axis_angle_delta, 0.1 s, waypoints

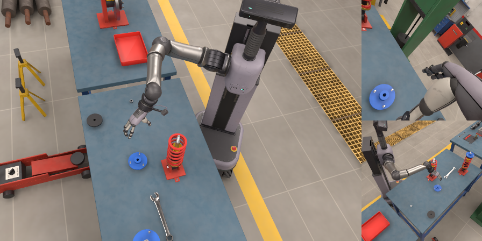R 538 -395 246, 9 10 -99, 80 -60 1, 81, tips 13 -17 100, 18 92 103, 3 96 102, -11 96 99. Base. Camera 1149 -145 1349, -55 -7 -83, -26 96 9

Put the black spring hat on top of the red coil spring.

position: -1.8 -6.0 -3.6; rotation: -0.25 0.22 -0.94 7.7; thumb: 0.0 0.0 0.0; index: 0.0 0.3 -0.2; middle: 0.0 -0.1 0.1; ring: 0.0 -0.1 0.1
base: 0.0 -0.1 0.1
